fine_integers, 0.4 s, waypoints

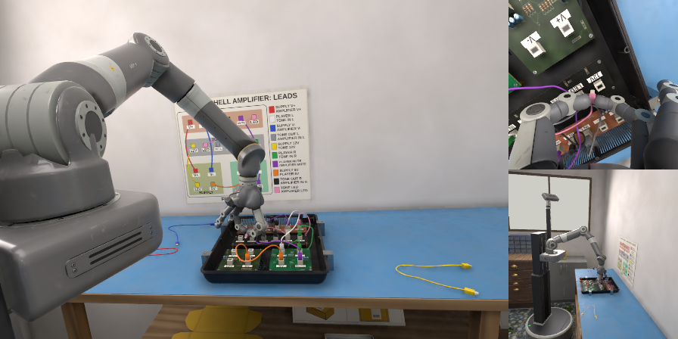R 626 70 41, -3 11 -99, 20 97 11, 4, tips 0 -16 158, 30 113 166, 0 12 160, -30 113 167. Base. Camera -128 -424 437, 85 50 -19, 49 -87 -8
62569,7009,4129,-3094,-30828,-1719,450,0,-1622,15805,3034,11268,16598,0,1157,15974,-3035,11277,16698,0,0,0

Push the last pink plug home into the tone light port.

62495,7063,5148,-3071,-30807,-1646,2,0,-961,15450,3034,10027,17287,0,199,15475,-3034,10701,17117,-1,4,2
